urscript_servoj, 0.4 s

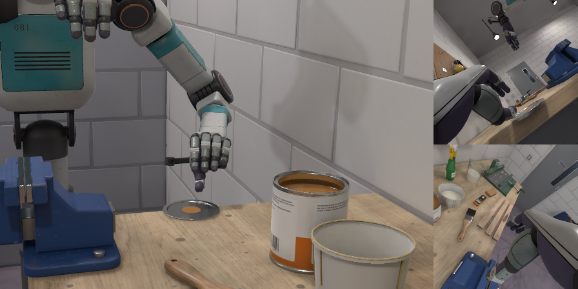R joints 96 8 -64 74 53 -98 56, 622 47 323, 0 0 -100, 100 0 0, 93, tips 15 -10 122, 21 103 119, 4 105 123, -13 105 119, -28 101 98. L joints -31 41 1 120 35 21 -1, 413 251 46, 86 -29 -43, -40 14 -91, 30, tips 15 -24 122, 21 -70 123, 4 -70 123, -12 -70 120, -27 -72 107. Torso joints 443. Camera 1456 -48 379, -92 29 -24, 30 95 2
servoj([1.6829, 0.1410, -1.1254, 1.2927, 0.9257, -1.7052, 0.9748]) # right
rq_move(0) # right
set_thumb([0.015, -0.010, 0.122]) # right
set_index([0.021, 0.103, 0.119]) # right
set_middle([0.004, 0.105, 0.123]) # right
set_ring([-0.013, 0.105, 0.119]) # right
set_little([-0.028, 0.101, 0.098]) # right
servoj([-0.5481, 0.7121, 0.0110, 2.1007, 0.6061, 0.3637, -0.0187]) # left
rq_move(172) # left
set_thumb([0.015, -0.024, 0.122]) # left
set_index([0.021, -0.070, 0.123]) # left
set_middle([0.004, -0.070, 0.123]) # left
set_ring([-0.012, -0.070, 0.120]) # left
set_little([-0.027, -0.072, 0.107]) # left
set_torso([0.443])

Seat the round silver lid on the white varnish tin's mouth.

servoj([1.6826, 0.1409, -1.1257, 1.2906, 0.9251, -1.7036, 0.9735]) # right
servoj([-0.4511, 0.5559, -0.1226, 1.8366, 0.4808, 0.7989, -0.0479]) # left
rq_move(202) # left
set_thumb([0.015, -0.031, 0.122]) # left
set_index([0.021, -0.063, 0.123]) # left
set_middle([0.004, -0.065, 0.123]) # left
set_ring([-0.012, -0.064, 0.120]) # left
set_little([-0.027, -0.065, 0.107]) # left
